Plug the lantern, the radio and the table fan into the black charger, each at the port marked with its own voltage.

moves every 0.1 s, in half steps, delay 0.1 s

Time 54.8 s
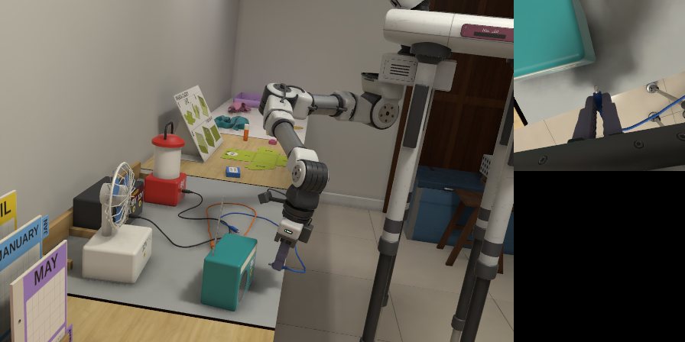C517 R528637512483598504525500597010e519553594

R478514475
R472516473
R474510482500500500500
R481504493
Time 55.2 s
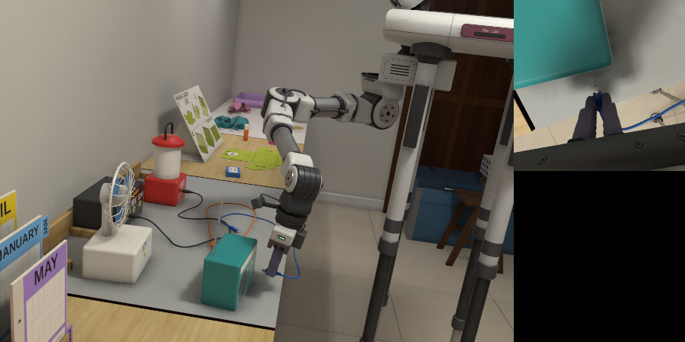C517 R523640507483598504525500597010e522556590

R485502502
R486500504
R487500503
R489500501
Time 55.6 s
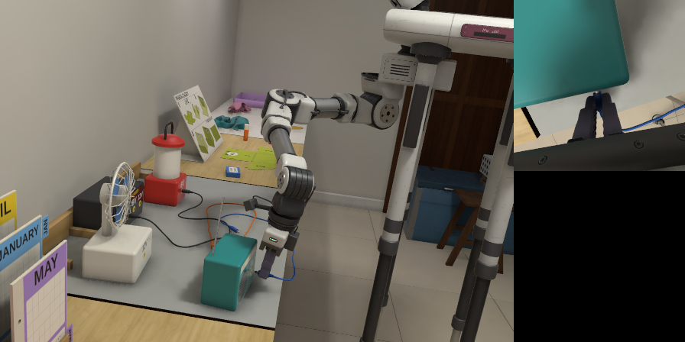C517 R520640507483598504525500597010e521556591

R493500502
R495500503
R495500503
hold
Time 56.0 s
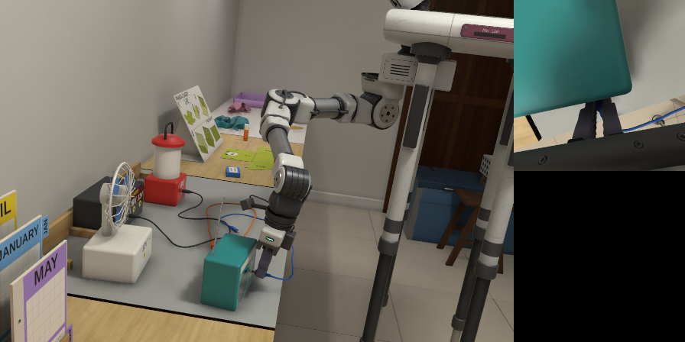C517 R518640507483599504525500597010e521556591

hold
hold
R496502501
R496504501
R493506502
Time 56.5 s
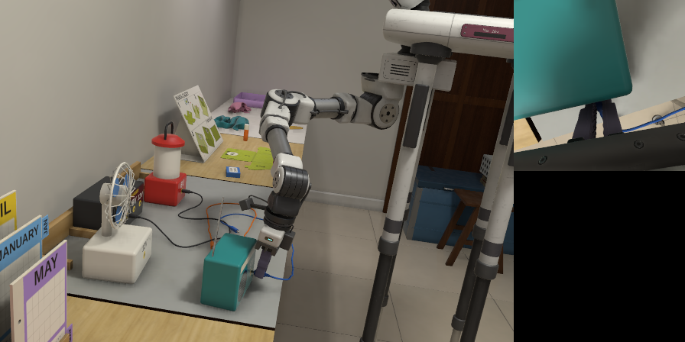C517 R518640507483599504525500597010e521557591

R491506502
R491506502
R489506503
R486506504
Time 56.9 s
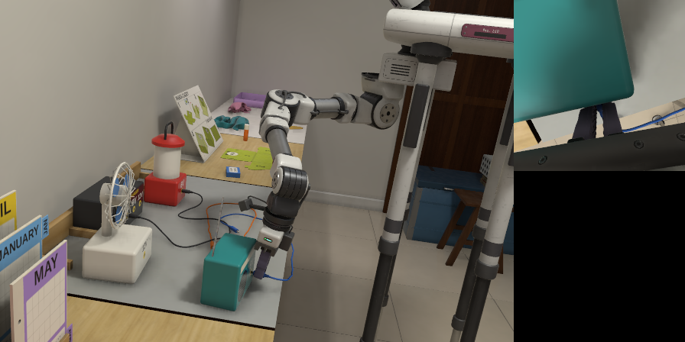C517 R517641507484599504524500597010e521557591

R484506504
R486506504
R486506504
hold
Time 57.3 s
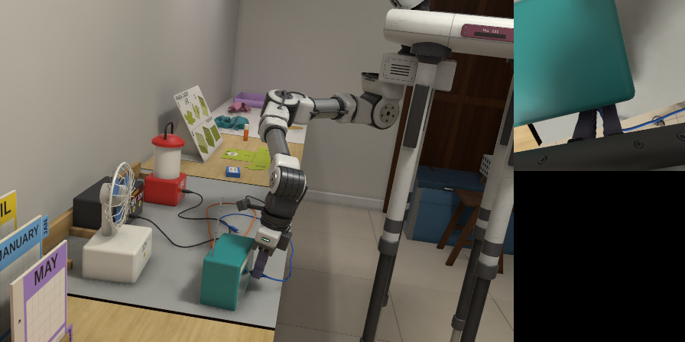C517 R516641508483599504525500597010e521557592

hold
R493504502
hold
R493504502501500498500
R493502502499500489500
R493500502495500482500
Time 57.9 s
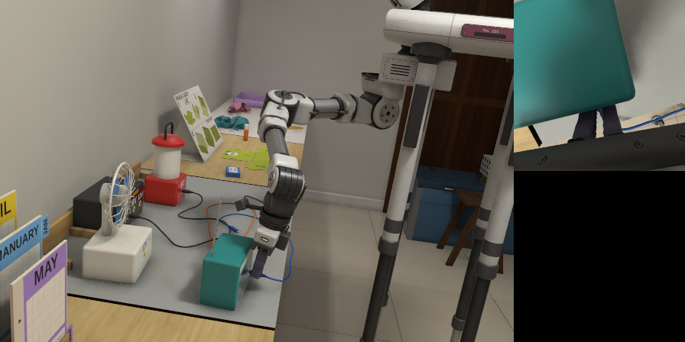C517 R516641508485599504524500597010e521557592

R491502502496500484500
R489502503498502491500
R489504503
R486504504
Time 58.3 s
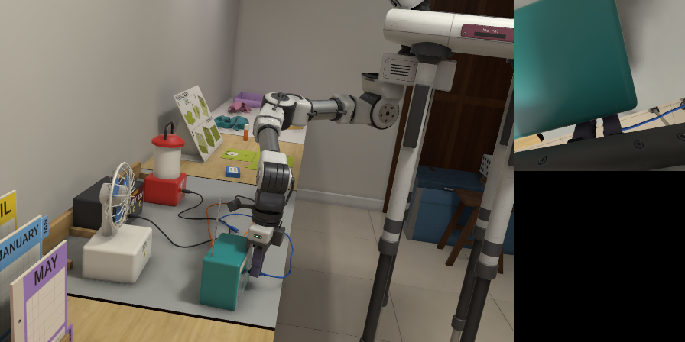C517 R515640508495600502525500597010e519559594

R486504504
R486504504
hold
hold
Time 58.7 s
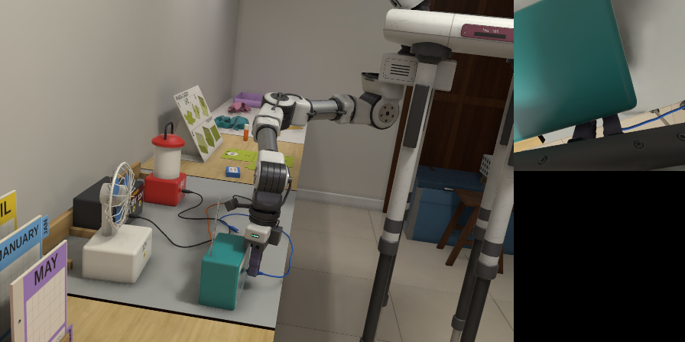C517 R514640508495600501525500597010e519559595

R496502501
R498500499500500500510
R500500500
hold
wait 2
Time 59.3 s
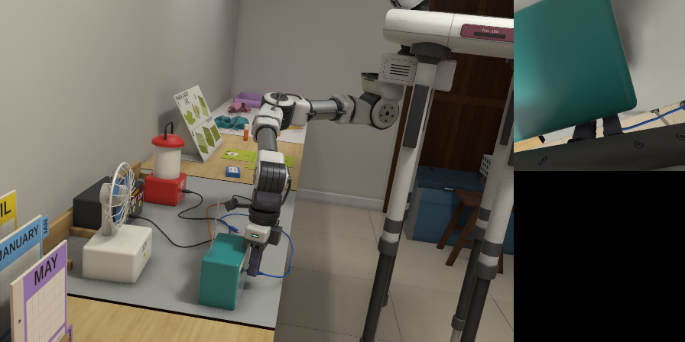C517 R514640508496600501525500597010e519559595

hold
R500500500501500502500
R500500500504498509500
R500502500503494518500
